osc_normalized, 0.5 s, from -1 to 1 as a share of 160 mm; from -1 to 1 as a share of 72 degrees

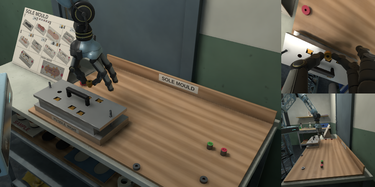R 436 366 141, 1 1 -100, 85 -52 0, 20, tips 0 -24 175, 30 95 177, 0 20 177, -30 95 176. Base. Camera 314 -640 729, 26 79 -55, 95 -32 0

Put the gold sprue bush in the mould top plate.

[-0.618, 0.189, -0.022, -0.003, -0.001, 0.077, 0.92, 0.000, 0.000, 0.000, 0.000, 0.000, 0.000, 0.000, 0.000, 0.000, 0.000, 0.000, 0.000, 0.000, 0.000, 0.000]
